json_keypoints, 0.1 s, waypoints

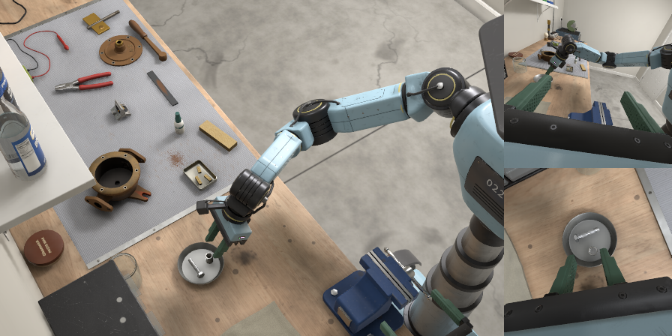R 600 -335 86, 45 -7 -89, -16 -99 0, 38. L 428 101 317, -5 -99 -12, -100 5 2, 110. Camera 927 305 1416, -32 -48 -82, -83 56 0
{"right": {"points": [546.4, -326.2, 192.8, 604.6, -306.1, 85.8, 595.2, -363.4, 85.7]}, "left": {"points": [434.0, 220.0, 331.5, 362.9, 104.3, 318.1, 492.7, 97.8, 315.5]}}

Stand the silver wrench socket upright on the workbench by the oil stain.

{"right": {"points": [550.8, -332.6, 163.1, 609.7, -311.9, 56.6, 600.6, -369.2, 56.2]}, "left": {"points": [434.1, 219.9, 331.5, 362.9, 104.3, 318.1, 492.7, 97.8, 315.4]}}
